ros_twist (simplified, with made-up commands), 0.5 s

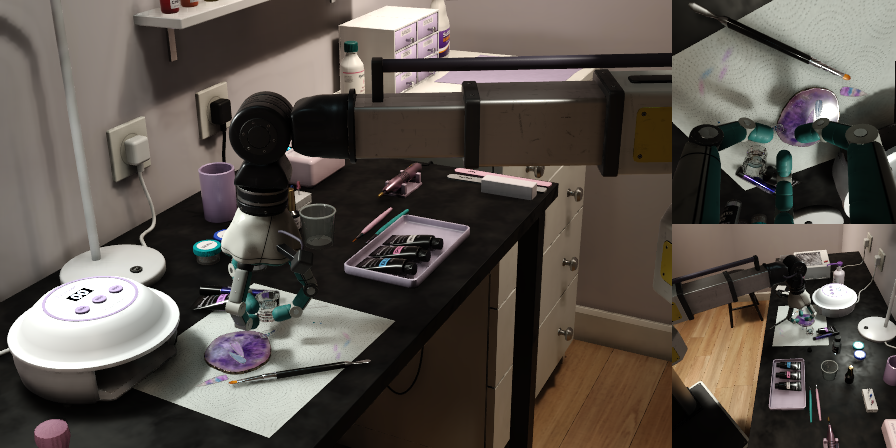R 272 654 34, 0 8 -100, 19 98 8, 27, tips 0 -21 133, 19 10 133, -18 11 133. Camera -728 805 604, 89 -22 -41, -26 -96 -4

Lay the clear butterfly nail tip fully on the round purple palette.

twist: {linear: {x: 0.000, y: 0.000, z: -0.040}, angular: {x: 0.01, y: 0.00, z: 0.00}}
gripper: {position: 0.026}
thumb: {thumb_x: 0.000, thumb_y: 0.000, thumb_z: 0.000}
index: {index_x: 0.000, index_y: 0.000, index_z: 0.000}
middle: {middle_x: 0.000, middle_y: 0.000, middle_z: 0.000}
